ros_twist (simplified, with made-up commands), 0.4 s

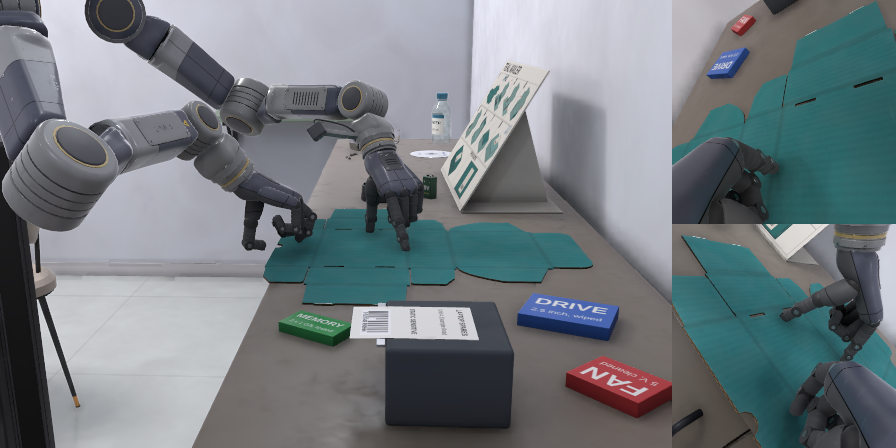R 409 -32 7, 8 3 -100, 90 42 9, 30, tips 16 16 107, 16 78 107, 6 43 74, -10 40 66, -22 39 59. L 575 31 12, 0 0 -100, -50 87 0, 74, tips 15 14 122, 15 -106 124, 6 -43 74, -10 -40 66, -22 -39 60. Base. Camera 591 -1119 342, -8 96 -26, 100 8 -1

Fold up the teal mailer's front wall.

right_twist: {linear: {x: 0.005, y: -0.003, z: -0.012}, angular: {x: 0.07, y: -0.15, z: 0.00}}
right_gripper: {position: 0.029}
right_thumb: {thumb_x: 0.000, thumb_y: 0.000, thumb_z: 0.000}
right_index: {index_x: 0.000, index_y: 0.000, index_z: 0.000}
right_middle: {middle_x: 0.000, middle_y: 0.000, middle_z: 0.000}
right_ring: {ring_x: 0.000, ring_y: 0.000, ring_z: 0.000}
right_little: {little_x: 0.000, little_y: 0.000, little_z: 0.000}
left_twist: {linear: {x: 0.000, y: 0.000, z: 0.000}, angular: {x: 0.00, y: 0.00, z: 0.00}}
left_gripper: {position: 0.059}
left_thumb: {thumb_x: 0.000, thumb_y: -0.002, thumb_z: 0.002}
left_index: {index_x: -0.002, index_y: 0.002, index_z: 0.000}
left_middle: {middle_x: 0.000, middle_y: 0.000, middle_z: 0.000}
left_ring: {ring_x: 0.000, ring_y: 0.000, ring_z: 0.000}
left_little: {little_x: 0.000, little_y: 0.000, little_z: 0.000}
cmd_vel: {linear: {x: 0.000, y: 0.000}, angular: {z: 0.000}}
